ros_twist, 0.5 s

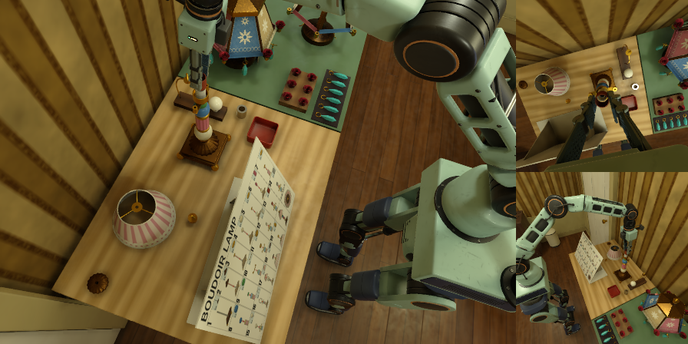R 675 -93 336, 9 0 -100, 0 -100 0, 28. Base. Camera 457 373 929, 3 -43 -90, -95 -30 11

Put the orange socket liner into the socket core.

twist: {linear: {x: 0.001, y: 0.001, z: -0.019}, angular: {x: 0.00, y: 0.00, z: 0.00}}
gripper: {position: 0.025}
cmd_vel: {linear: {x: 0.000, y: 0.000}, angular: {z: 0.000}}
